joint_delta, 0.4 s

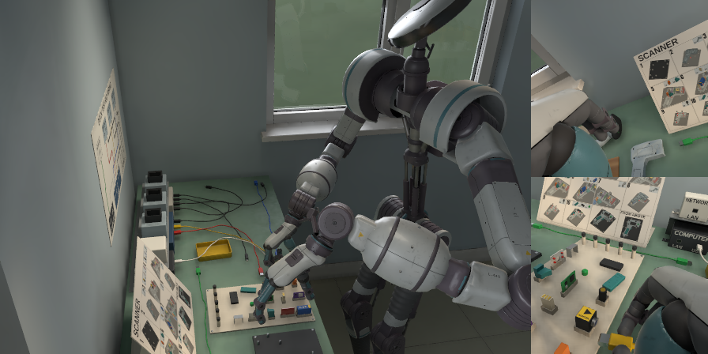R joints -15 40 -25 125 4 -48 67, 370 -156 753, 5 41 -91, 98 -20 -4, 2, tips 24 41 132, 27 72 135, 9 54 80. L joints 42 57 -38 123 41 -81 48, 604 273 1052, 0 0 -100, -100 0 0, 119, tips 21 14 152, 30 -130 154, 6 -130 154. Torso joints 569. Base. Camera 1069 1058 1911, -40 -78 -49, -89 46 1

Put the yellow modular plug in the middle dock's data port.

R474475578569466394569498t502509497i502490495m500502499 L499499499499500501500500t500500500 B500500500
